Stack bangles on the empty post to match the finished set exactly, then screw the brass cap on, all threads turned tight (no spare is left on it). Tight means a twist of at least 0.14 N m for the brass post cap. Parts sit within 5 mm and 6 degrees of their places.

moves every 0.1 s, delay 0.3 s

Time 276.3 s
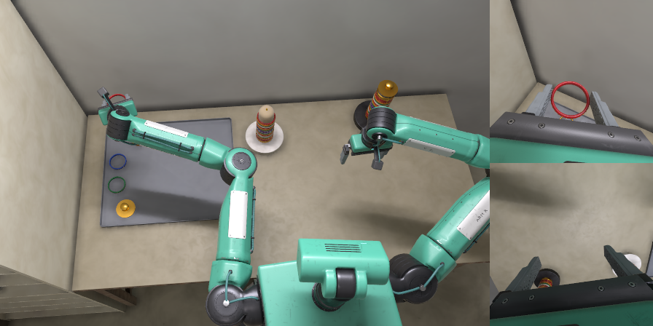C566 R589800388500600500401500486110e677760362 L394801445478558578596500527066e494790377

L523482500500512500500
L516489500500507500500
L508494500500504499500
L502498499
hold
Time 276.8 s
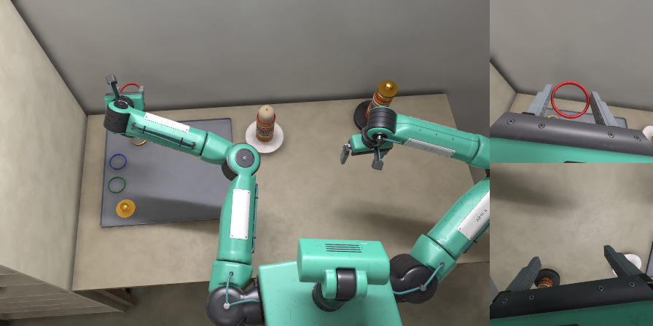C566 R589800388500600500401500486110e677760362 L406791445495558581600501506066e496783377

hold
hold
hold
Le497509501
L500500499e490529503
Le485543504
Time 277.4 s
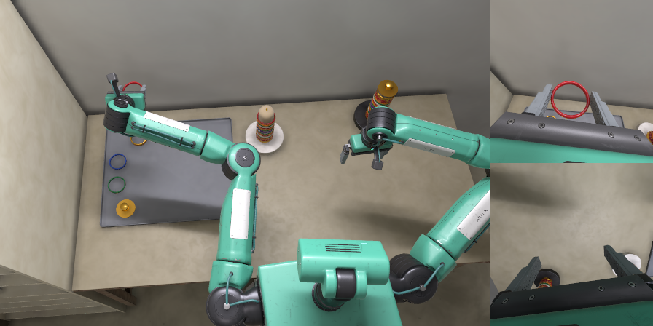C566 R589800389500600500401500486110e677760362 L407791445497558581600500504066e496782377

L499502499e480546501
L500501499e475544499
Le473543496
L500501499e471543493
L500501499500501499500e467538491
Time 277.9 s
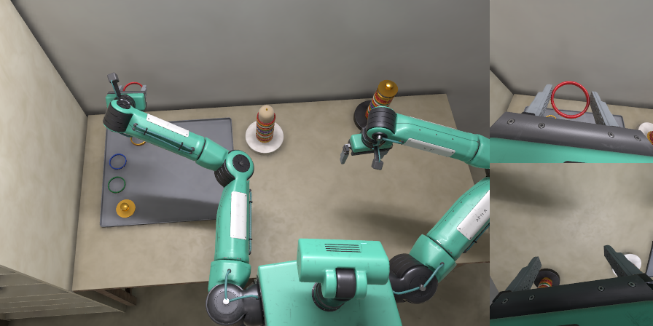C566 R589800389500600500401500486110e677760362 L407791445496558581600500505066e488802377

Le465534489
L499500498e463532486
L499501498e460529484
Le460526482
L499500499501500499500e459522480
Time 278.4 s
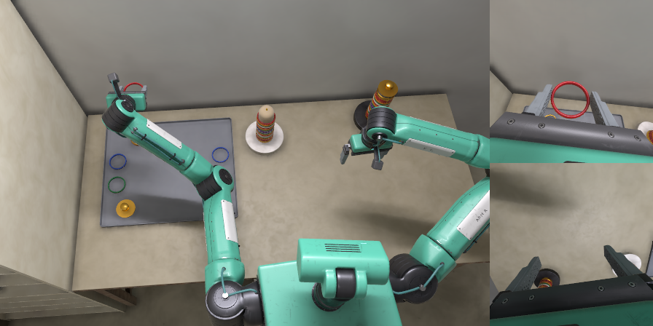C566 R589800389500600500401500486110e677760362 L407791445496559581600501505066e471821372

Le459517479
L499500498e471510485
Le488503494
hold
L500498499500500500500
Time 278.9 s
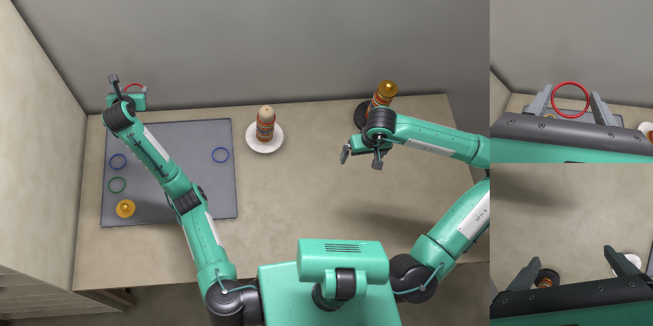C566 R589800388500600500401500486110e677760362 L407791445496558581600500504066e451832363

hold
L501498498
L506498498500502500500
L513499498500506500500
L521500497500510500500
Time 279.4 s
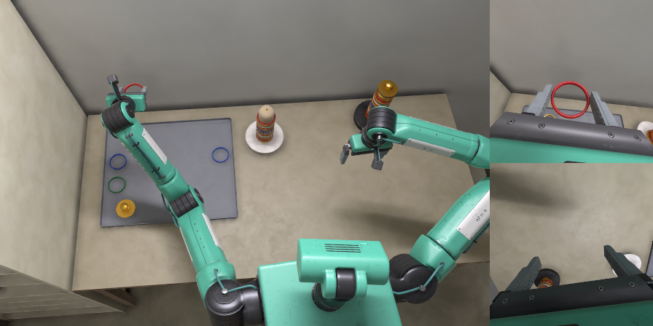C566 R589800389500600500401500486110e677760362 L407791445497558581600500504066e450832363

L529500496500513500500
L535500495500515500500
L539501495500517500500
L540502495500518500500e509503502
L540503495500519500500
